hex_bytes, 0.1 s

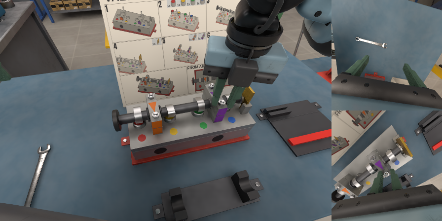R 121 245 226, -1 100 0, 98 1 -21, 21. L -303 193 192, -1 100 -1, -22 1 98, 96. Base. Head 8 51. Camera 1231, 0 78 63, 100 0 0

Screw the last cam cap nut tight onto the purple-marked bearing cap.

7FF80080080080B552CF080080080080080080021A800800800800800
